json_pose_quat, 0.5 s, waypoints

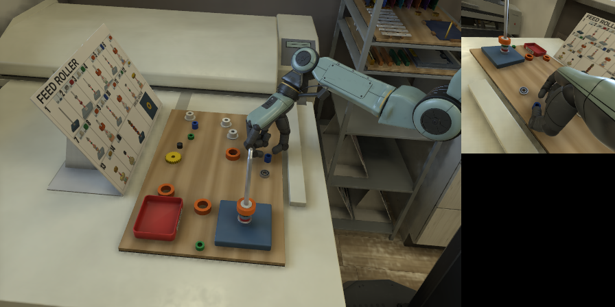R 495 -221 31, -5 27 -96, 95 30 3, 13, tips 22 33 128, 23 79 131, 8 52 90, -13 48 80. Base. Camera 660 532 663, -7 -77 -64, -100 6 3
{"arm": {"position": [0.495, -0.221, 0.031], "rotation": [0.102, -0.584, -0.800, -0.096], "gripper": 0.013, "thumb": [0.022, 0.033, 0.128], "index": [0.023, 0.079, 0.131], "middle": [0.008, 0.052, 0.090], "ring": [-0.013, 0.048, 0.080]}, "base": [0.000, 0.000, 0.000]}

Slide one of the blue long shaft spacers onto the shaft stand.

{"arm": {"position": [0.495, -0.220, 0.012], "rotation": [0.102, -0.584, -0.799, -0.097], "middle": [0.008, 0.053, 0.089]}, "base": [0.000, 0.000, 0.001]}
